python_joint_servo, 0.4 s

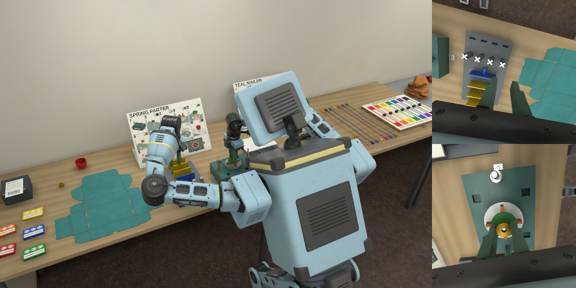R joints 143 -4 -105 79 -66 79 162, 480 87 916, -1 0 -100, -99 -10 1, 25. L joints 140 71 -83 107 103 -111 38, 446 402 1010, -1 1 -100, 1 100 1, 25. Torso joints 330. Base. Camera -766 738 2002, 74 -33 -58, -42 -91 -1
right.servo_j([2.498, -0.063, -1.838, 1.382, -1.146, 1.376, 2.820])
right.gripper.move(0.025)
left.servo_j([2.439, 1.240, -1.457, 1.872, 1.794, -1.932, 0.672])
left.gripper.move(0.025)
torso.move(0.330)
base.move(0.000, 0.000, 0.000)

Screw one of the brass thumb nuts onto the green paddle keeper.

right.servo_j([2.495, -0.061, -1.832, 1.384, -1.153, 1.381, 2.723])
right.gripper.move(0.014)
